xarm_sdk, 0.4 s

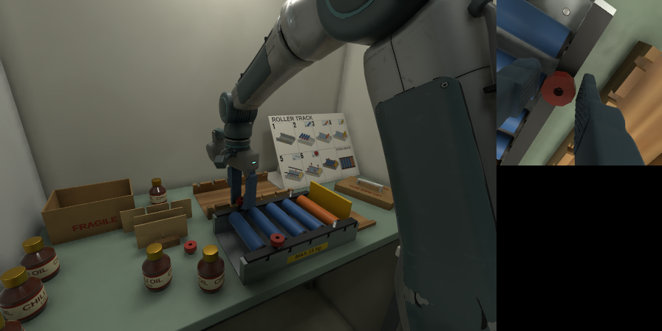R 551 -30 75, 0 0 -100, 97 22 0, 38. Base. Camera 60 212 377, 82 -46 -34, -48 -88 3
arm.set_servo_cartesian([550.5, -30.0, 75.1, -179.9, 0.2, 102.9])
arm.set_gripper_position(358)
base.move(0.0, 0.0, 0.0)

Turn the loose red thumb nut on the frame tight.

arm.set_servo_cartesian([540.0, -17.7, 75.1, -180.0, 0.1, 158.2])
base.move(-0.1, 0.0, 0.0)
